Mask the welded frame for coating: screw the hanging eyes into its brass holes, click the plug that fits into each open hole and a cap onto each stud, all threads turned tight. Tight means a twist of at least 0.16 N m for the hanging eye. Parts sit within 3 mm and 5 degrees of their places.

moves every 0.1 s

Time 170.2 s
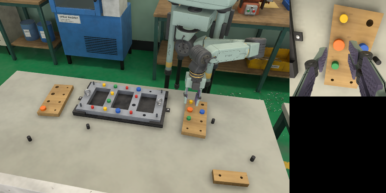C540 R557679450499600500600501492040e632631495

R545514487
R533516490
R519514494
hold
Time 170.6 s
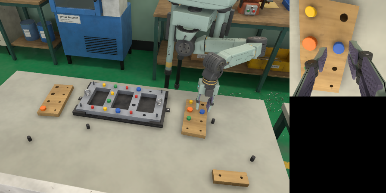C540 R569684447499600500600501492040e638635504

R501501499
hold
R500500500
R500505500
R500514500
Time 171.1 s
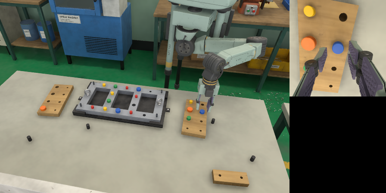C540 R569685446500600500600500492040e638635504

R500517500500500500460
R500511500
R500504500
R500501500
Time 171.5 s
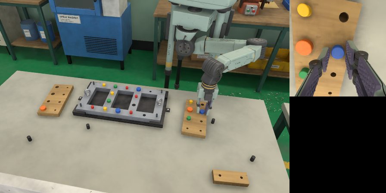C540 R569690446500600500600500492025e638638504

hold
hold
hold
hold
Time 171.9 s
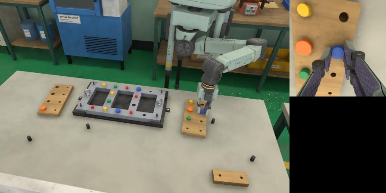C540 R569690446500600500600500492022e638638504

R500490500
R498480501
R490475502
R478476503
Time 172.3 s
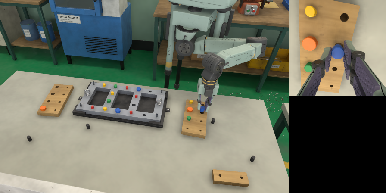C540 R568683447500600500600500492022e637635503

R464478503
R455482505
R449484506
R449487506
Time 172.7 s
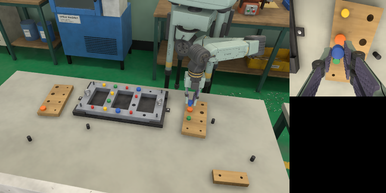C540 R550675449501600500600499492022e628627492

R447489506e466481470
R446491507
R448493506
R447494506
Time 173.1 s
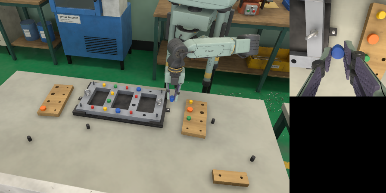C540 R528671451501600500600499492022e613620479

R446496506
R446498506e455504471
R446500507e453508472
R447503507
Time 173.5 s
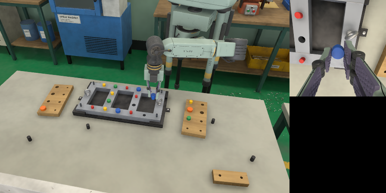C540 R508670453500600500600500492022e594620468

R449507506
R452512506
R466517504
R481518502
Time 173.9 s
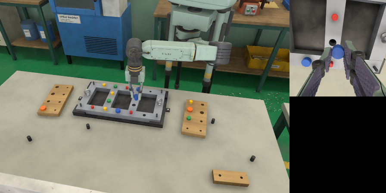C540 R487674456501600500600499492022e576620462

R493512500
hold
hold
hold
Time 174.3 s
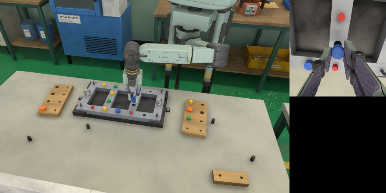C540 R485677456500600500600500492022e575621461

R500507499
R499514499
R499517500
R500515500
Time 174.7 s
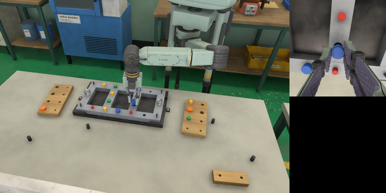C540 R484682456500600500600500492022e575624460

R501511500
R500509500
R500509500
R500509500
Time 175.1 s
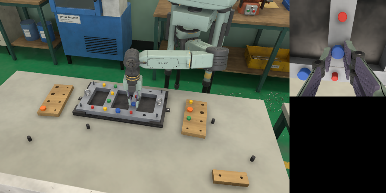C540 R485686456500600500600500492022e575625459

R500512500
R500514500
R500514500
hold
hold
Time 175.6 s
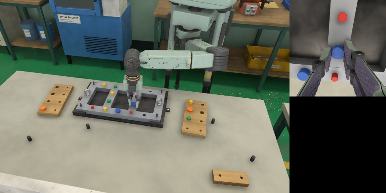C540 R485686456500600499600500492022e575626459

R500506500
R500499500
R500498500
hold
hold
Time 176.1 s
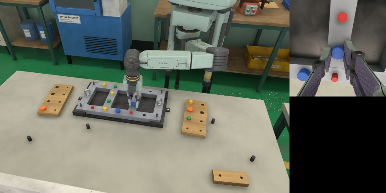C540 R485686456500600500600500492022e575626459

R500498500500500500510
R500498500500500500509
hold
hold
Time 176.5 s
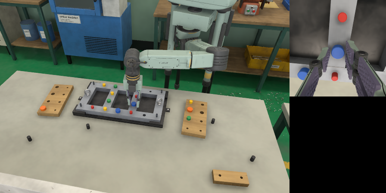C540 R485685456500600500600500492031e575625459

hold
R500500500
R501494500500500500505
R501485499
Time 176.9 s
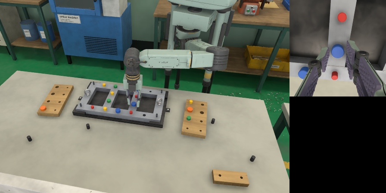C540 R485684456500600500600500492034e575625460

R510479496
R525479492
R540482488
R548487485
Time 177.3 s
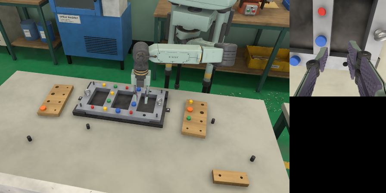C540 R497676452499600499600500492036e584622463

R552492484
R552496484
R553500483
R553502483e539506521
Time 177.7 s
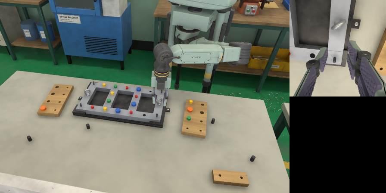C540 R518674445499600500600501492036e603625470

R554504483e537506523
R553505484
R553510484
R550514484500500499500
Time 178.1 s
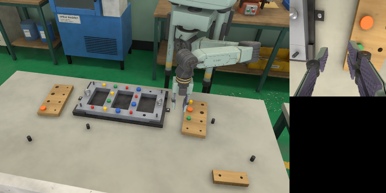C540 R538676439499600500600501492036e618629480

R541517487
R527519491
R514516496
R505508498
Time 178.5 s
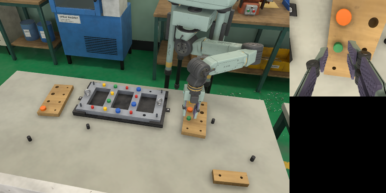C540 R551684436500600500600500492036e625634486

hold
R499500500
hold
R500505500
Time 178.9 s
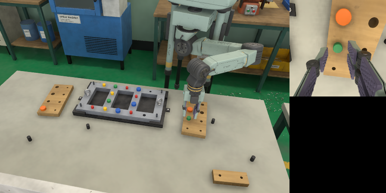C540 R551684435500600500600500492036e625634486

R500514500
R500517500500500500464
R500511500
R500505500
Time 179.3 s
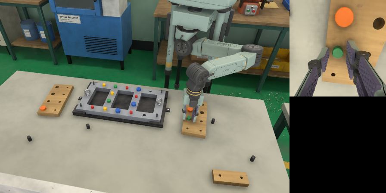C540 R551690435500600500600500492028e626637485

hold
hold
hold
hold
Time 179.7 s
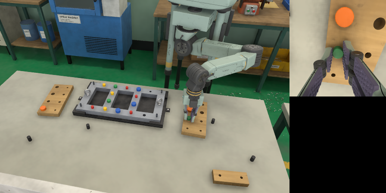C540 R551690435500600500600500492018e626637485

hold
R500490500
R498480501
R489474501
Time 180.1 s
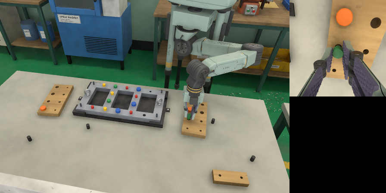C540 R550685436500600500600500492018e625635485

R478477501
R464481502
R454485503
R449489503
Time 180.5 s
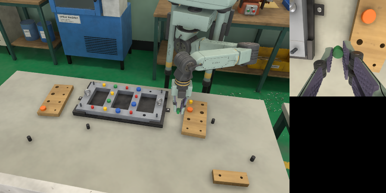C540 R534677437501600500600499492018e616629478

R447492503
R448495503
R447497503
R448500503
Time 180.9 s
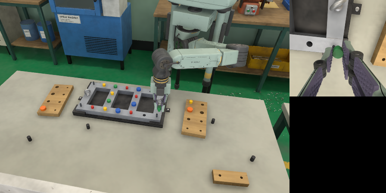C540 R515675437501600500600499492018e599626468

R452503503
R462506502
R475508501
R488506501
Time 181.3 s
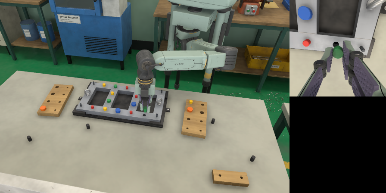C540 R498677438501600500600499492018e585626462

R496502500
hold
hold
R500508500
R500515499
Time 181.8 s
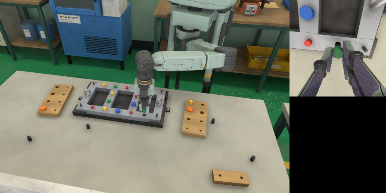C540 R498678438500600500600500492018e585627461

R500517499
R500514500
R500511500
R500509500
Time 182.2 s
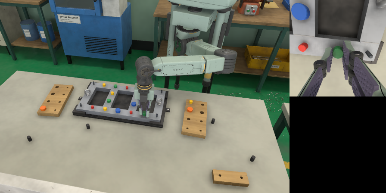C540 R498684438500600500600500492018e585630461

R500509500
R500510500e501501500
R500512500
R500515500
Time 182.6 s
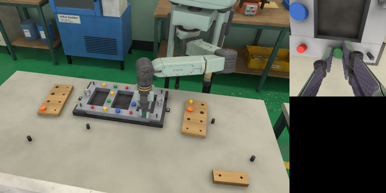C540 R498686438500600499600500492018e585629461

hold
hold
hold
R500506500
R500500500
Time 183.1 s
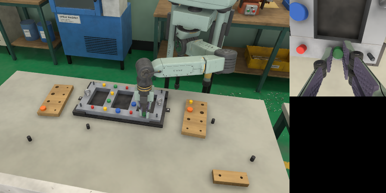C540 R498686438500600499600500492018e585630461

R500498500
hold
hold
R500498500500500500510
hold
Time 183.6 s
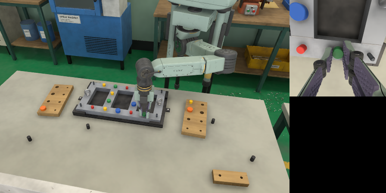C540 R498686438500600499600500492021e585629461

hold
hold
R500495500501500500505
R501485500
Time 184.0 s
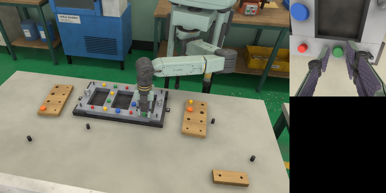C540 R498685438500600500600500492031e585629461

R509477503
R522475509
R535479515
R543486519
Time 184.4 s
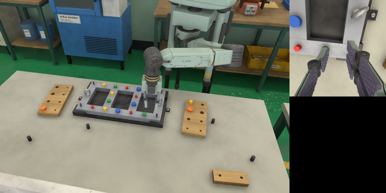C540 R508675443500600500600500492033e593625465

R548493521
R549498521
R549501521
R550503521
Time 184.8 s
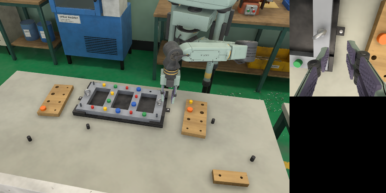C540 R528674452499600500600501492033e612626476

R549506521
R548508521
R548511521
R546514520e535515542
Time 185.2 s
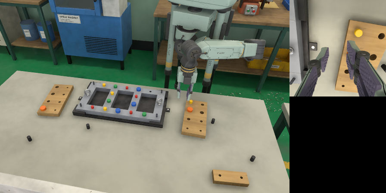C540 R546677459499600500600501492033e629632492

R538517517
R526519512
R514515506500500499500
hold
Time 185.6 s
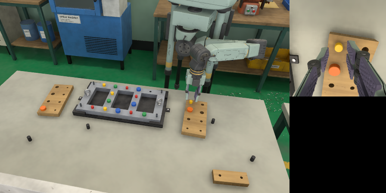C540 R558684465499600500600501492033e638638504

hold
hold
R500510500
R501518500500500500467
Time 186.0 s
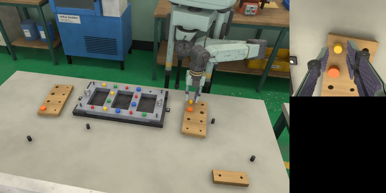C540 R558685465500600500600500492033e638638504

R501516500
R500507500
hold
R500501500
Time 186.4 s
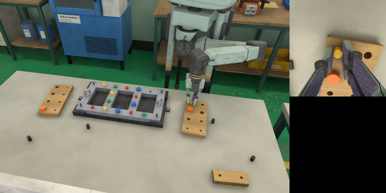C540 R558690465500600500600500492015e639640504

hold
hold
hold
hold
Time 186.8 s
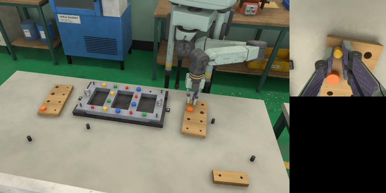C540 R558690465500600500600500492015e639641504

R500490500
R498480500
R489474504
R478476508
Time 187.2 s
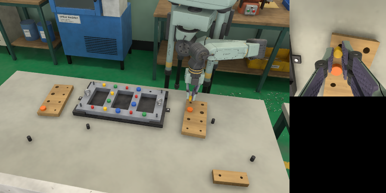C540 R555682466500600499600500492015e638637503

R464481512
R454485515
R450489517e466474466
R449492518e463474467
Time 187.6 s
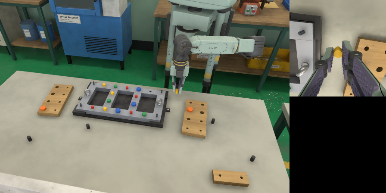C540 R537676472501600499600499492016e626627490

R449495518e459477468
R448497518e455482467
R449500518e451498462
R452503516e452503465
